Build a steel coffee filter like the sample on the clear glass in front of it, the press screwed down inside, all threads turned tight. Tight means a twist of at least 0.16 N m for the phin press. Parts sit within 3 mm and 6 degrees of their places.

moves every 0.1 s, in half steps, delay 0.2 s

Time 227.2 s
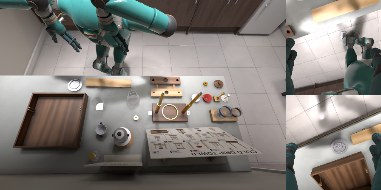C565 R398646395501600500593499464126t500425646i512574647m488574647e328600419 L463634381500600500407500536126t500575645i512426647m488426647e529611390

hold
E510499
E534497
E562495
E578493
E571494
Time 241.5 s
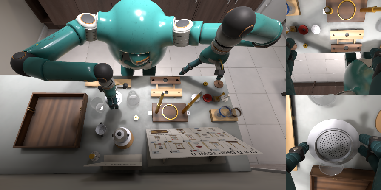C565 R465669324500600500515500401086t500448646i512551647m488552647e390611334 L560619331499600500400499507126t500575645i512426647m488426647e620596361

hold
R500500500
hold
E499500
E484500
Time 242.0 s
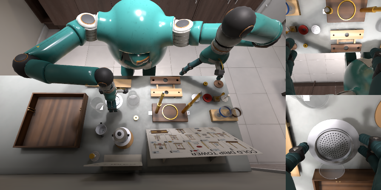C565 R465671322500600500506500400086t500448646i512551647m488552647e391612334 L560619331499600499400499507126t500575645i512426647m488426647e620596361

E456500
E422500
E391500
E370500
E361500
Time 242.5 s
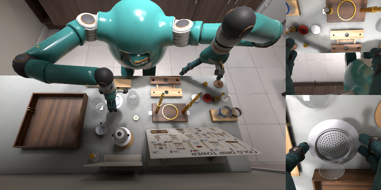C565 R465671322500600500507500400086t500448646i512551647m488552647e391612334 L560619331499600500400499507126t500575645i512426647m488426647e620596361

E366500
E385500
E416500
hold
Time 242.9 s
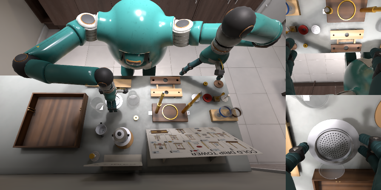C565 R465671322500600500507500400086t500448646i512551647m488552647e391612334 L560619331499600500400499507126t500575645i512426647m488426647e620596361

hold
R500500500500502500500
hold
hold
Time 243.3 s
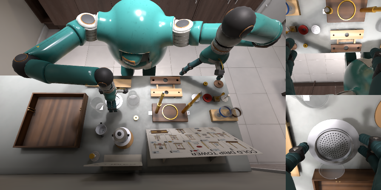C565 R465671322500600500507500400086t500448646i512551647m488552647e391612334 L560619331499600500400499507126t500575645i512426647m488426647e620596361

hold
hold
R473500501
R442498501
R420498503
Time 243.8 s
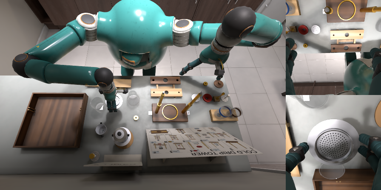C565 R465671322500600500506500400086t500448646i512551647m488552647e391612334 L560619331499600500400499507126t500575645i512426647m488426647e620596361

R413500503
R420506503
R437512504
R460520501
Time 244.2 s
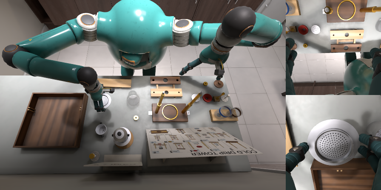C565 R447671323500600500506500400086t500448646i512551647m488552647e378612344 L560619331499600499400499507126t500575645i512426647m488426647e620596361

R481524499e487504514
R493516499e496502505
Re502500499
hold
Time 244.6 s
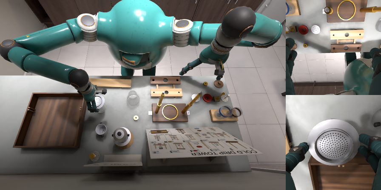C565 R440676323500600500506500400086t500448646i512551647m488552647e371613352 L560619331499600500400499507126t500575645i512426647m488426647e620596361

R501502502
hold
R501508502
R501516502
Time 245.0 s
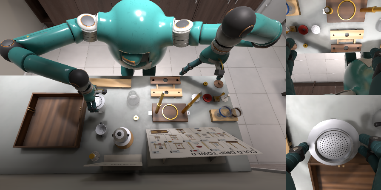C565 R440676323500600500506500400086t500448646i512551647m488552647e371613352 L560619331499600499400499507126t500575645i512426647m488426647e619596361

R501518502
R500516500
hold
hold
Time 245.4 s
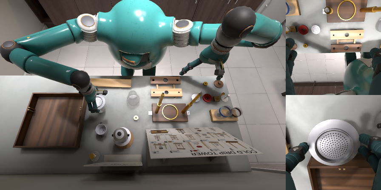C565 R440678323500600500506500400086t500448645i512551647m488552647e371614352 L560619331499600499400499507126t500575645i512426647m488426647e619596361

R500502500
hold
Rt500504500i500497500m500496500
Rt500501500i500499500m500499500
Rt500499500i500501500m500501500
Rt500498500i500502500m500502500
Rt500497500i500504500m500504500
Rt500496500i500505500m500505500
